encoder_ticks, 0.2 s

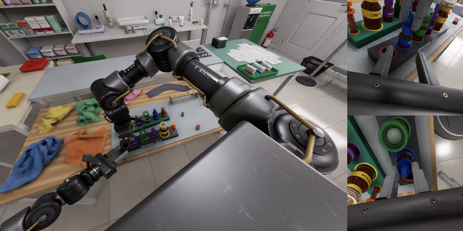R joints 99 4 -113 99 -66 5 111, 478 -41 102, 0 0 -100, -96 29 0, 25. L joints 49 44 -95 116 5 -11 -130, 447 32 76, 37 -88 -31, -92 -38 0, 42. Torso joints 696. Base. Head -36 51. Camera 112 -44 636, 51 -37 -78, -59 -81 0
3174,2089,759,3171,1293,2109,3314,25,2602,2547,970,3369,2109,1927,572,42,696,0,0,2048,1639,2628

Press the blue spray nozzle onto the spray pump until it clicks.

3199,2106,777,3194,1276,2129,3332,25,2601,2547,970,3370,2109,1926,571,42,696,0,0,2048,1640,2628
